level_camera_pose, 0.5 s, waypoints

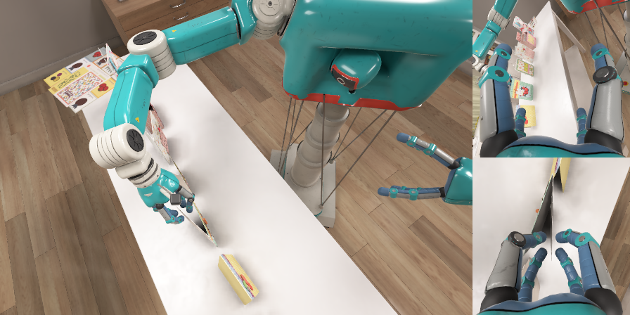R -162 535 164, 31 91 -28, -95 28 -14, 23, tips 0 -18 123, 18 0 123, 0 18 123, -18 0 123. L 299 436 216, -70 42 58, 66 7 75, 126, tips 0 73 123, 73 0 123, 0 -73 123, -73 0 123. Camera 683, -5 87 49, 100 6 0
R460634291531591472405528486023t500500500i500500500m500500500r500500500 L575609304430542558566507575126t500500500i500500500m500500500r500500500

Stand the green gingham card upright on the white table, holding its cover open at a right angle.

R460634291531591472405528486010t500508500i494500500m500494500r506500500 L569609305423547544554510584102t500485500i484500501m500516501r516500501
